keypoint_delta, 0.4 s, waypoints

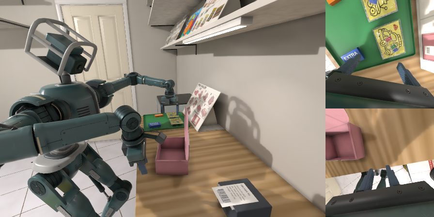R -81 357 481, 12 95 28, 6 27 -96, 35. L 35 395 1132, -1 100 0, 91 1 -41, 103. Base. Camera 500, -1 30 95, 100 5 0

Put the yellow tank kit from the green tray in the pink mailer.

R500501500500499500500499500 L520507650517500560485500442 B500500500
